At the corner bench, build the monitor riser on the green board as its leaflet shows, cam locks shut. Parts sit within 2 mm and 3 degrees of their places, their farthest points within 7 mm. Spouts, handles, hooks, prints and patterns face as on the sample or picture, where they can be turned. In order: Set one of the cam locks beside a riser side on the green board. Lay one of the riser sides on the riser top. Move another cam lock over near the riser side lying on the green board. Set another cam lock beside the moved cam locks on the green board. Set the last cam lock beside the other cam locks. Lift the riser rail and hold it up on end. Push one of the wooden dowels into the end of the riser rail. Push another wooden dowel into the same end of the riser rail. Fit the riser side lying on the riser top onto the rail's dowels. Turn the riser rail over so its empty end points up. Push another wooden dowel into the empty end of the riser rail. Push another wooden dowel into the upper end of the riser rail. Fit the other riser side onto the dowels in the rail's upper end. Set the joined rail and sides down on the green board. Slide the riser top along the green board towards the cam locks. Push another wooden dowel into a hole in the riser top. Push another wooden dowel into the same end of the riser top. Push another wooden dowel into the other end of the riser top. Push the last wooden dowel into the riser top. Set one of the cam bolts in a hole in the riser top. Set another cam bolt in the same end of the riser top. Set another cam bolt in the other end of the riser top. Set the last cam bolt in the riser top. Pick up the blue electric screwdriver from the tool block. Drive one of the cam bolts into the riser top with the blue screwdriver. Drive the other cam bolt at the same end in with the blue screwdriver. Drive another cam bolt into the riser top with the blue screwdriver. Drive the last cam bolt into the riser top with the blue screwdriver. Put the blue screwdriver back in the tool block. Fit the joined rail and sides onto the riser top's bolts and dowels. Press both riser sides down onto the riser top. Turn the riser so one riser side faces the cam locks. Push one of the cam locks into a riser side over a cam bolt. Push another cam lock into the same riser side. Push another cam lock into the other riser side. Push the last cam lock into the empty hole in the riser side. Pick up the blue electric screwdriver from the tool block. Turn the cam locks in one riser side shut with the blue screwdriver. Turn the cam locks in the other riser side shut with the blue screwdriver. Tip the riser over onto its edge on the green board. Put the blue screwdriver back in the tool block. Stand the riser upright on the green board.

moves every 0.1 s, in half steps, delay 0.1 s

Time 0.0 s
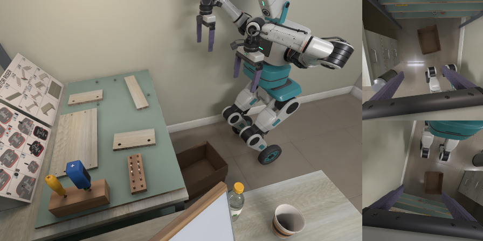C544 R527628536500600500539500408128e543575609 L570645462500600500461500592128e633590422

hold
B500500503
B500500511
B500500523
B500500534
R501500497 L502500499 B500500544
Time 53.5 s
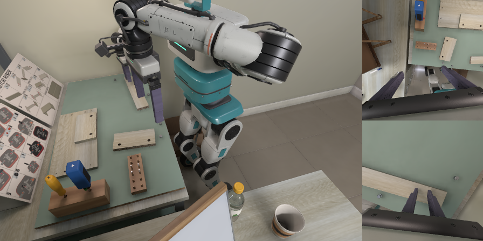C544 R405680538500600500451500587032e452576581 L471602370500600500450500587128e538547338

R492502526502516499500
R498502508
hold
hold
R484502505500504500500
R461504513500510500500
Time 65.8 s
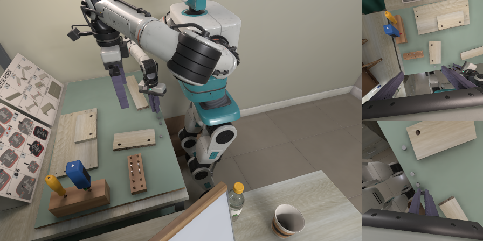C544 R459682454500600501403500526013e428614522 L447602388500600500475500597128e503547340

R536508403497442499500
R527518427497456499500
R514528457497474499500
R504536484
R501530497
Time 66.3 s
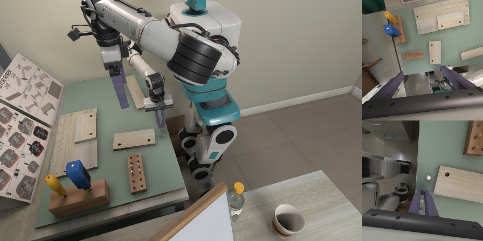C544 R467686431500600500402500478013e432613497 L447602388500600500475500597128e503547340

R500520500500500500500
hold
R500502500
hold
hold
R500500500500500500519 L511492503
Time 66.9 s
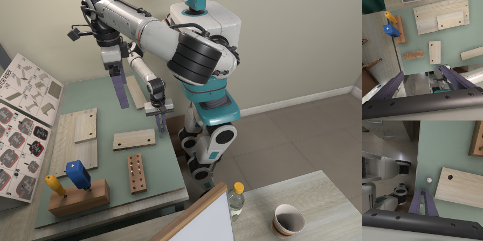C544 R467690431500600500403500477013e433615497 L447602388500600500475500597128e503547340

L525484506
L547468512
R500498500 L565456515
R500486500 L573450518
R499474503500502500540 L571452519e537482499
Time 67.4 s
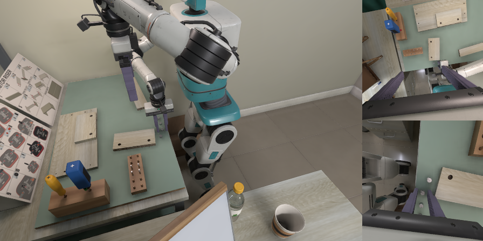C544 R467690431500600500403500477032e432615497 L459594391500600500475500597128e510545338

R496460509500508500540 L554464513
R490454518500518500540 L533478509
R476468542500542500522 L514492504
R462486566500566500500 L503498501
R453496583500582500500
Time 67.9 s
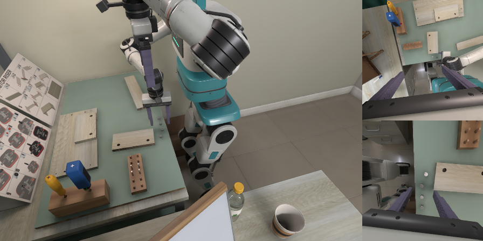C544 R464681436500600500400500495073e429612502 L469587394500600500475500597128e515542339

R449498590502590499500
R448500593502592499500
R448500593502592499500
R448502593502592499500
R448500593501592502500
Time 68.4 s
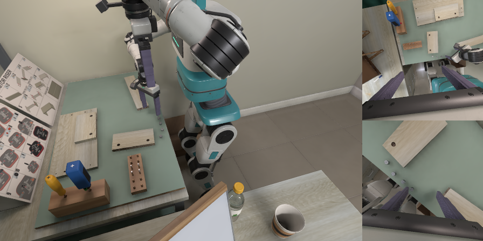C544 R450680460500600499430501571094e429615533 L469587394500600500475500597128e515542339

R448500593501592502500
R450500592502592499500
R450500592502594499500
R448500593503594501500
R448500593503592501500
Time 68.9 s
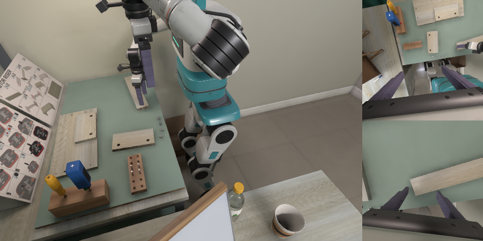C544 R436680486500600499513501599094e440612561 L469587394500600500475500597128e515542339

R448500593500590500500e546464566
R449500590500588500500
R452500581500582500500
R465500560502562499500
R478500538503538501500
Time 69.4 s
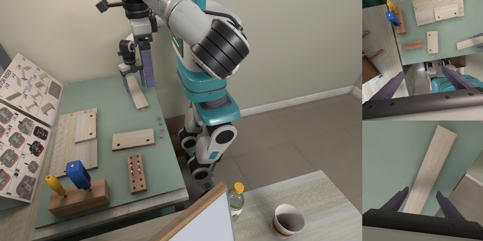C544 R421680511500600499583500555094e452603579 L469587394500600500475500597128e515543339

R490500518501516502500
R499500505500504500500
hold
hold
hold
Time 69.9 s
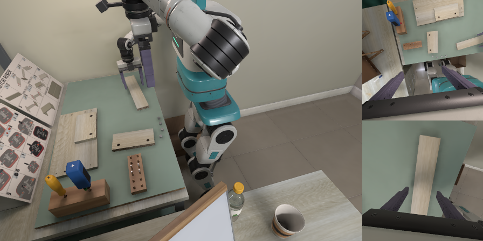C544 R419680516500600500592500539094e455602581 L469587394500600500475500597128e515542339

hold
R500508500
R500520500
R500534500
R499544498
R499540498
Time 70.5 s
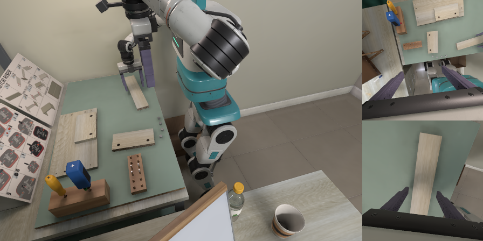C544 R419684516500600500592500540094e454603581 L469587394500600500475500597128e515542339

R500526500501500502460
R500514500501500502460
R500504500500500500460
hold
hold
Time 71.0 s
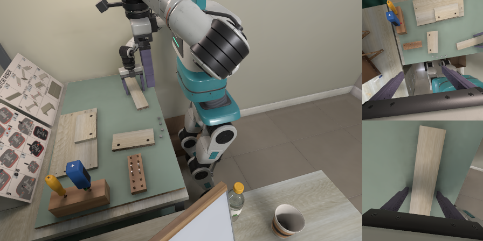C544 R419691516500600500592500540094e454606580 L469587394500600500475500597128e515542339

hold
R500500500500500500460
R500500500500500500460
R500500500500500500490
R500500500500500500490
R500500500500500500490
hold
R500498500
R500488500
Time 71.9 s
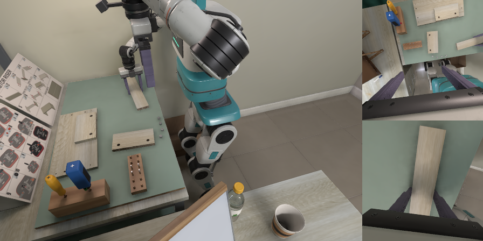C544 R419690516500600500592500540070e454606580 L469587394500600500475500597128e515542339

R499472498
R498452489496502500500
R502436476489504502500
R503434445477508504500
R503438415466512506500
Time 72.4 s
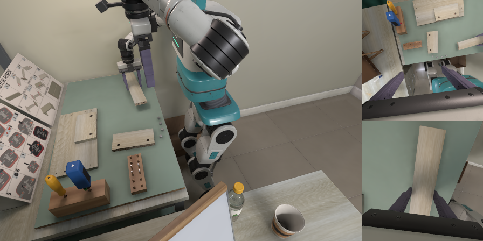C544 R419679512499600494593503537070e455603581 L469587394500600500475500597128e515542339

R504438396456516505500e504486507
R505436386451518503500
R506434383451516503500
R506432383450516501500
R504432384449516500500
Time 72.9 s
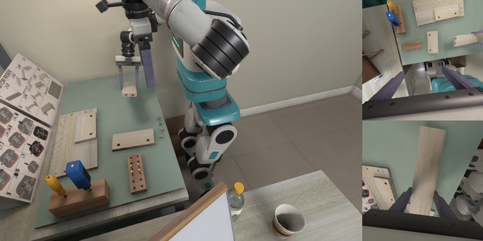C544 R420662482491588454597519517070e456601582 L469587394500600500475500597128e515542339

R507434385448514498500
R508442387448512498500
R508450387450512497500
R509458388449512495500
R510462390448510494500e505586453
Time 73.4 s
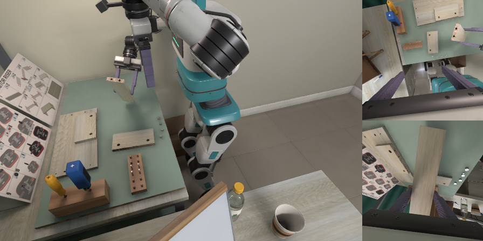C544 R423645447485553417598517493070e454614576 L469587394500600500475500597128e515542339

R511462392448508494500e524614435
R511462392448506494500e544628416
R509464397449506493500e556622405
R508468407454504492500e555600403
R506476431466504494500e541566423
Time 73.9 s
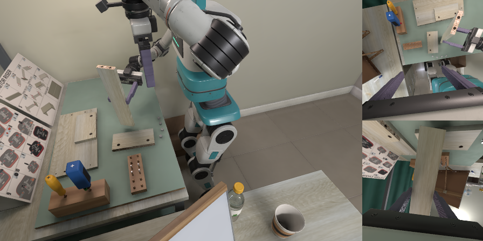C544 R425636421483514403598505483070e461639558 L469587394500600500475500597128e515542339

R503484457479502496500e526538450
R502492480490500499500
R500498493
hold
hold
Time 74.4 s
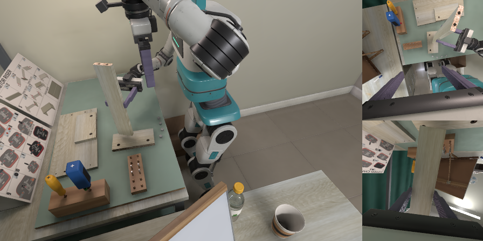C544 R426633413482501402598500482070e468649546 L469587394500600500475500597128e515543339

R503500501498500501500
hold
R500500500 B500500497
B500500486
B500500471
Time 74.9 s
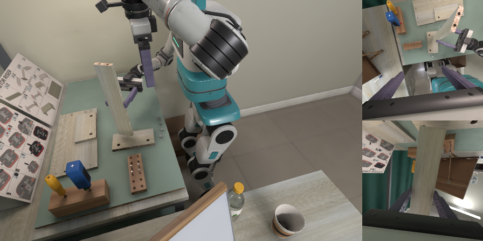C544 R426633413481500402598500481070e468649547 L469587394500600500476500597128e514543339

R499498503 B500500457
L499500503 B500500446
B500500438
R498498501 B500500432
B500500430
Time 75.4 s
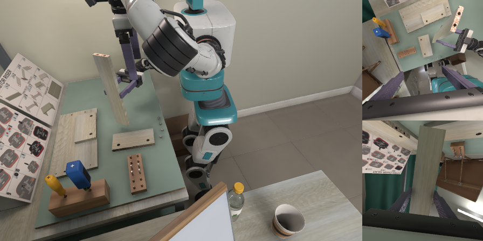C544 R417633434462500407593500462070e483649556 L456587407500600500495500600128e492542343

B500500431
R502498499 B500500436
B500500444
B500500454
B500500467
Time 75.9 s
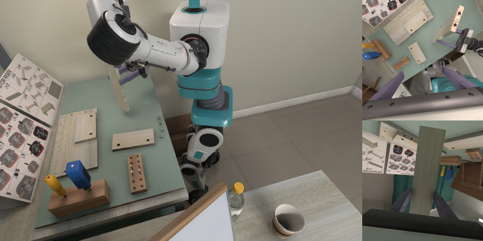C544 R413633462441500419581500441070e507648564 L444587426500600500520500598128e463542355

B500500482
R501498497
L501500497
hold
R500500500
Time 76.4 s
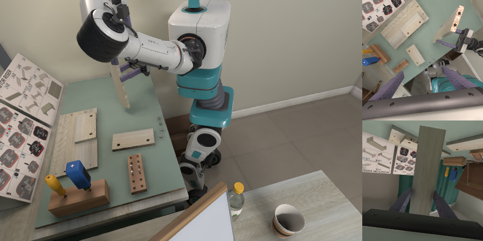C544 R413633467437500422578500437070e513649565 L442587429500600500524500597128e456543359

hold
hold
hold
R500504500 L498522489500500500460
R500508500 L497550474500500500460
R501516497 L490582455500500500460
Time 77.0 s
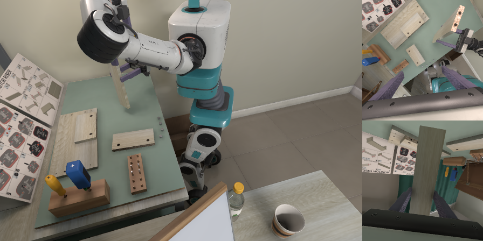C544 R413633467437500422578500437070e513649565 L442589429500600500524500597128e456544358

R501524495 L482604441
R500528496 L473610437
R500530496500498500500 L465608440
R501530497 L462604439
R499530498e507506491 L462602439
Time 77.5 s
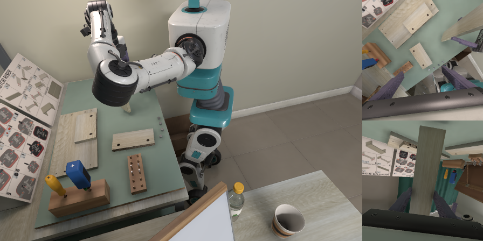C544 R413640466437500422578500437070e512647567 L436616413501600500524499597128e461565345

R501520497e512514481 L471604438499500503460
R502510496 L481608439499500503460
R500504500 L493614441499500503460
L503618442499500503463
L518620443
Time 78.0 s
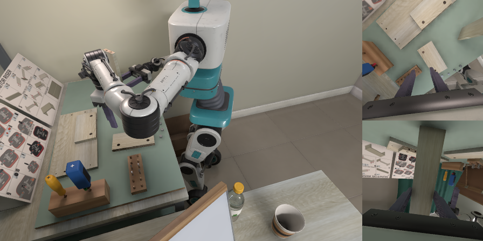C544 R413645465438500422578500438070e513648566 L430646397501600500524500597039e474581336

L529618446e565534488
L528598461
L519576477
L510562489e491488501
L502552496
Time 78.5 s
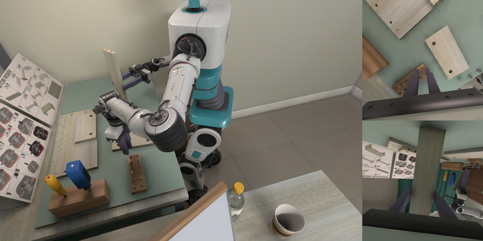C544 R413645465438500422578500438070e513648566 L436675385500600500524500597022e487588333

L500538500
L498524501
L498510501
hold
hold
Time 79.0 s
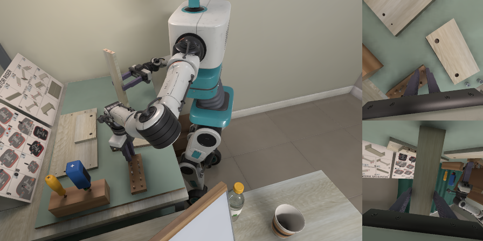C544 R413645465438500422578500438070e514648565 L436685384500600500524500597022e483586334

L500500500500500500478
hold
hold
hold
hold
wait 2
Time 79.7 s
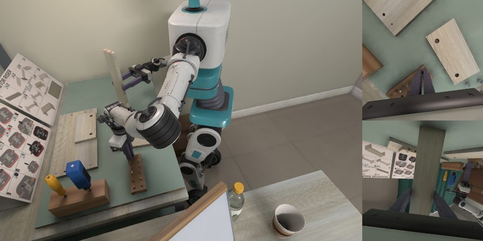C544 R413645465438500422578500438070e514648565 L436685384500600500524500597006e483586334

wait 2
L500494500
L500484500
L500466500
L498446501
L491430508
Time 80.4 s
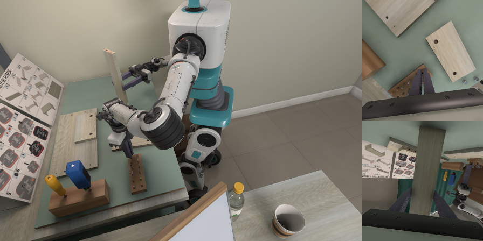C544 R413645465438500422578500438070e514648565 L436679384499600500524500597006e485586333

L480422517
L461416528
L445412541
L434410550
L431408552
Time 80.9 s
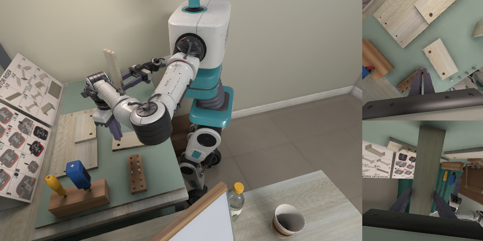C544 R413645465438500422578500438070e514648565 L426656392500600500524500597006e479584335

L431408552
L433410551
L433410551
L431408552
L436410553e439448561
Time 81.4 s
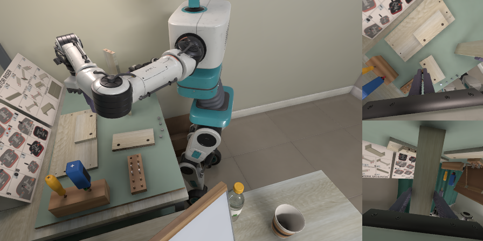C544 R413645465438500422578500438070e514648565 L407630406500600500524500597006e456572346

L443412557e444446567
L465422567e454452564
L494434580e464456561
L520442593e471458561
L536448602e473460565
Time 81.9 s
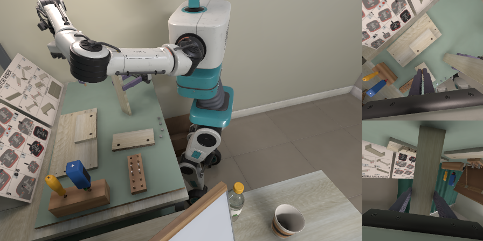C544 R413645465438500422578500438070e513648566 L399607428500600500524500597006e440556367

L543452605e477460567
L545452605e481458574
L544454604e485460578
L542456600e491462579
L535464579e496470565
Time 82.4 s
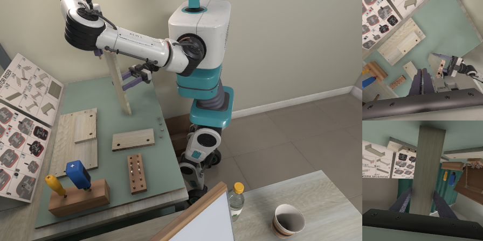C544 R413645465438500422578500438070e513648566 L410595454499600499524501597006e435547384

L521476552e500480544
L511488526
hold
L500500500
hold
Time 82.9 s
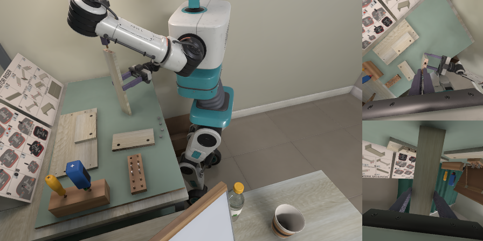C544 R413645465438500422578500438070e513648566 L415590465500600500524500597006e435542395

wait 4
L497502499
hold
hold
R502502499
L502500499
L504502500
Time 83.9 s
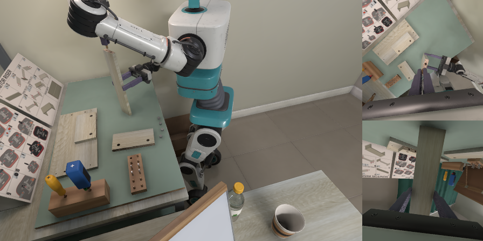C544 R413645465438500422578500438070e513648566 L414590465500600500524500597006e435542395

L509506499
L512510500
L513514499
L509514499
L502512499
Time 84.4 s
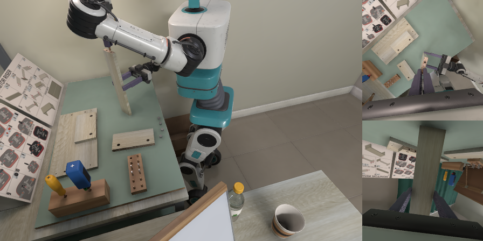C544 R413645465438500422578500438070e513648566 L417593464499600500524500597006e435543393

L500512500
L500512500
L500510500
hold
L499504498
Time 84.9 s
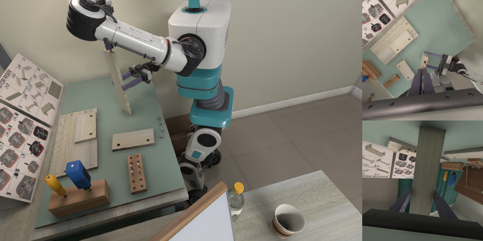C544 R413645465437500422578500437070e514648566 L417595464500600500524500597006e434544393

hold
hold
L498504501499500498514
L498506501
L500508500
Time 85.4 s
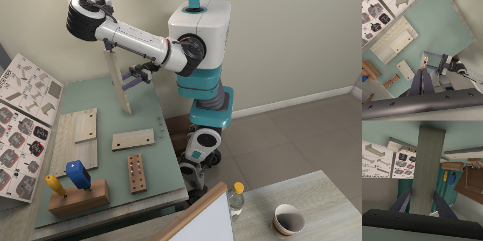C544 R413645465437500422578500437070e513648566 L417595464500600500524500597006e434544393

L500512500
L499512498
hold
hold
L500492500
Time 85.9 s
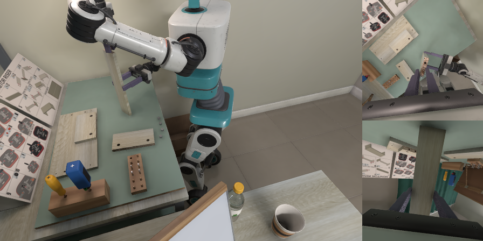C544 R413645465438500422578500438070e513648566 L417598464500600500524500597020e434545392

L500484500
L499472498
L498466492
L496476486
L496494481
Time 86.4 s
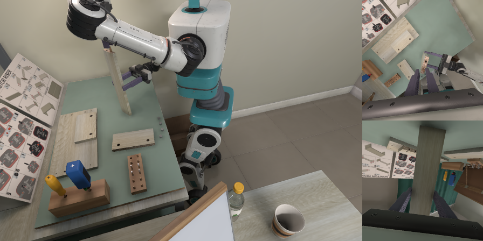C544 R413645465438500422578501438070e513648566 L417591463500600500524500597020e435543392

L496514486
L498528492e499506487
L499534498
L499540498
L499540498
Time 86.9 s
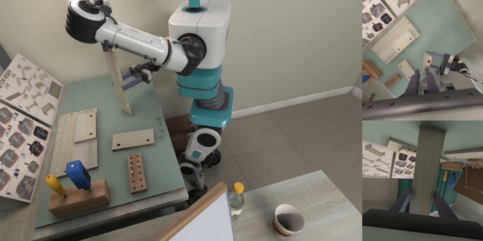C544 R413645465438500422578501438070e513648565 L417595461500600501525499597020e435544389

L498534497
L498524497
L498510497
L500484496
L502462492
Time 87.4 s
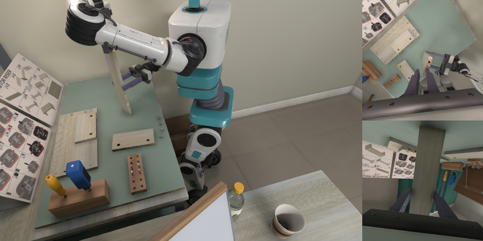C544 R413645465438500422578500438070e513648565 L417596461500600501524499597020e434546389

L508476474
L517512453
L522554434e515526426
L526584422e520540412
L530596417
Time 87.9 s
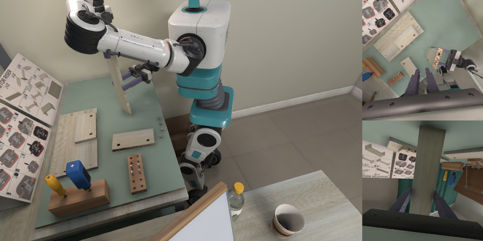C544 R413645465438500422578500438070e514648565 L421603446500600500524500597020e438550374

L530596417
L529596418
L528596417
L525598416
L522598415
